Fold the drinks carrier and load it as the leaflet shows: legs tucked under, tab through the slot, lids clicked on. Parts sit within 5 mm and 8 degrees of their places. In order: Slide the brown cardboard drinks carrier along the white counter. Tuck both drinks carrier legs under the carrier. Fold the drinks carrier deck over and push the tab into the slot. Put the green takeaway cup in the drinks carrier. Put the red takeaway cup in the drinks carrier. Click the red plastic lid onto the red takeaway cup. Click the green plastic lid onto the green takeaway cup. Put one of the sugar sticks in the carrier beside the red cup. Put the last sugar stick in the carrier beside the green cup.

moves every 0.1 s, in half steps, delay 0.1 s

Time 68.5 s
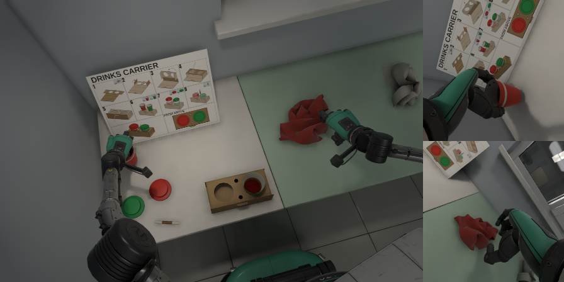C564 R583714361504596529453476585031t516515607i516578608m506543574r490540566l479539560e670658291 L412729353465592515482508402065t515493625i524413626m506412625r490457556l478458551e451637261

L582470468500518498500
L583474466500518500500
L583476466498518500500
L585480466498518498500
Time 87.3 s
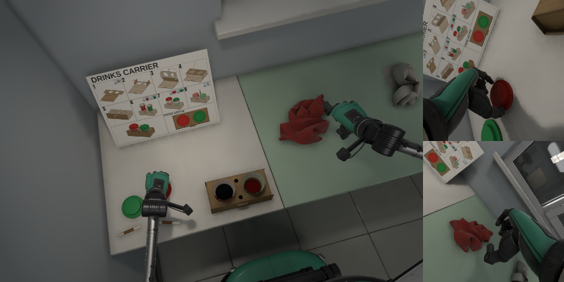C564 R583703361503596529453476585031t516515607i516578608m506543574r490540566l479539560e669666286 L437751325466594506486502401043t515493625i515413626m506456573r490460566l478461560e453699215

Lt500503500i500500499r500500501l500500501
Lt500498499i500504499m500500502
Lt500489499i500512499m500500498r500500498l500499498
Lt500501500i500501501m501500500r500500501l500500501
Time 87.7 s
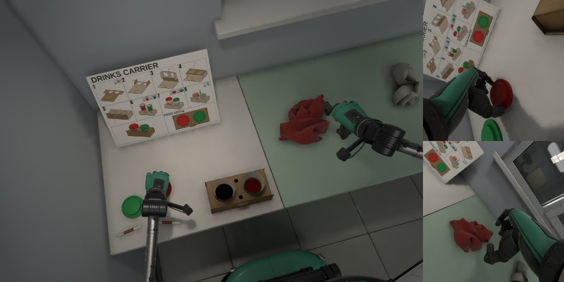C564 R583703361503596529453476585031t516515607i516578608m506543574r490540566l479539560e669666286 L437751325466594506486502401039t515491625i515417625m506456574r490460566l479461559e453699215

Lt500497500i500503500m500500501r500500501l500500501
Lt501493500i501508500m500500499r500500499l500500499
Lt501490499i501509499m500500497r500500497
Lt501489499i501511499l501500497
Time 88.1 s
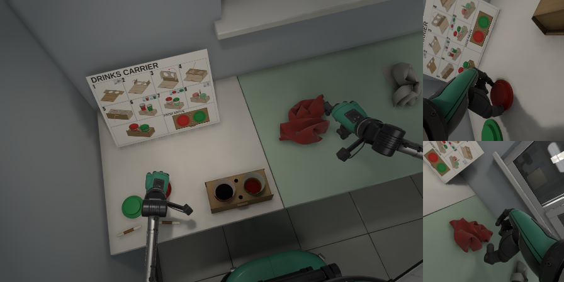C564 R583703361503596529453476585031t516515607i516578608m506543574r490540566l479539560e669666286 L437751325466594506486502401035t515488624i515421625m506456574r490460566l478461559e453699215

Lt501487499i501512499m500500497r500500497l501499498
Lt501486499i501514498m500500497r500500497l501499498
Lt501485499i501515498m500500497r500500497l500500498
L500498500t501484498i501516497m500500497r500500497l500500498
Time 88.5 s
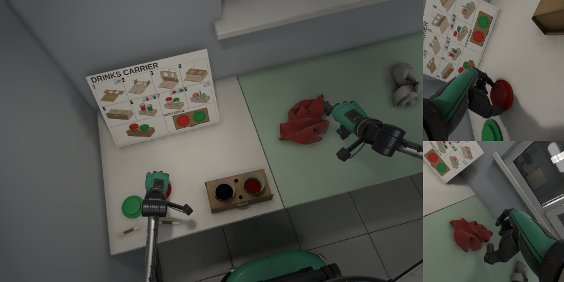C564 R583703361503596529453476585031t516515607i516578608m506543574r490540566l479539560e669666286 L437751325466594506486502401033t515487624i515421626m506456569r490460562l479460556e453699215

L500494500
L500486500m500500497r500499497l500499498
L504474500500502500500
L512462499500506500500
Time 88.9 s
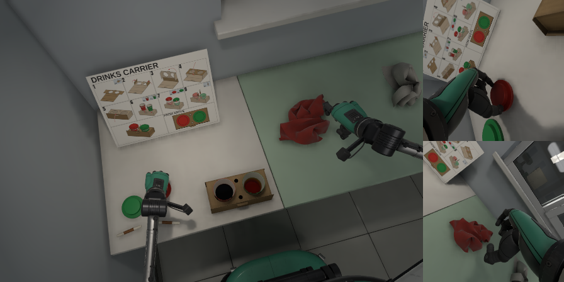C564 R583703361503596529453476585031t516515607i516578608m506543574r490540566l479539560e669666286 L437750325466594506486502401033t515487625i514422625m506456566r490460559l479460553e453699214

L528448496500510500500i502515498m500499498r500499499l500499498
L545438493500514500500
L561428492500520498500
L571424491500524498500r499499499
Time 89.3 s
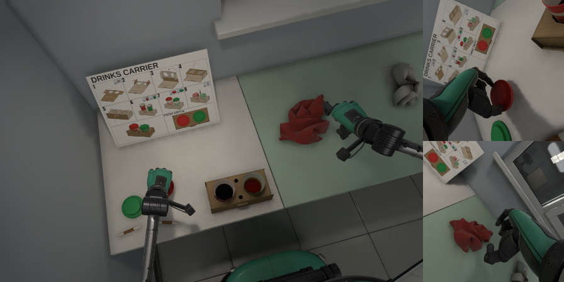C564 R583703361503596529453476585031t516515607i516578608m506543574r490540566l479539560e669666286 L443740324467594509479502402034t515487625i515422625m506456563r490458557l478458551e450695213

L579430489500526500500
L585444490498530500500
L593464488498532498500
L601480487500534498500
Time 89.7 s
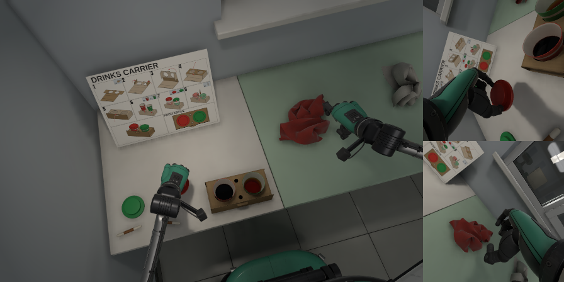C564 R583703361503596529453476585031t516515607i516578608m506543574r490540566l479539560e669666286 L459725323469594515461502408034t515487625i515422625m506455563r490458556l478458551e447691213

L607492487500536498500
L607496487500536500500
L601498487500536500500
L591500488500532498500
